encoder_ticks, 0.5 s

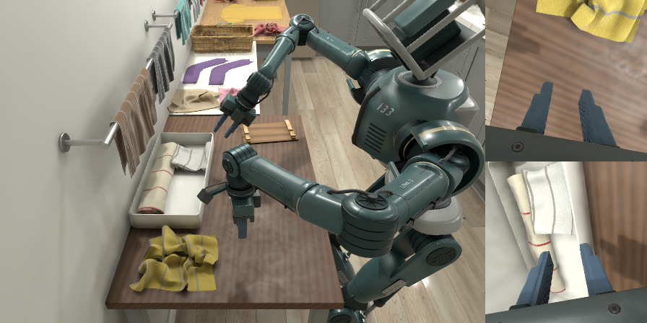R joints 113 45 -119 113 -115 60 -14, 540 -191 161, 58 0 -82, -82 0 -58, 32. L joints 106 47 -107 100 -81 83 -121, 474 223 142, 0 1 -100, 14 -99 0, 31. Torso joints 355. Base. Camera 459 842 819, 1 -80 -61, -100 0 -2
3337,2560,698,3330,741,2736,1893,32,3251,2577,826,3182,1130,2988,669,31,355,0,0,2048

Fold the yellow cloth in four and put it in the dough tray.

3337,2560,698,3329,741,2736,1893,32,3194,2466,839,3077,1125,2952,644,0,355,0,0,2048
